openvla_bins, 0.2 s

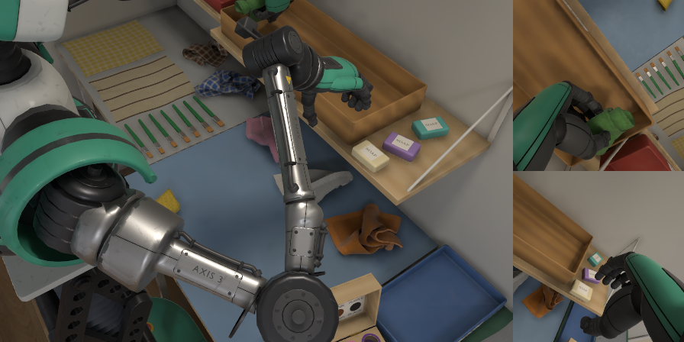R 126 -106 835, 14 58 80, 81 -53 24, 60, tips 15 9 124, 21 84 125, 4 84 125, -13 85 121, -27 87 109. L -1 -405 1192, -44 -13 89, -35 -89 -31, 17, tips 16 -31 123, 21 -63 125, 4 -64 124, -12 -60 122, -28 -62 109. Base. Camera 1092, 1 -67 -75

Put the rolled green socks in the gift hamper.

128 128 128 128 128 128 159 128 128 128 128 128 128 128 128 128 128 128 128 128 128 128 128 135 138 133 125 130 6 128 128 128 128 128 128 128 128 128 128 128 128 128 128 128 128 128 128
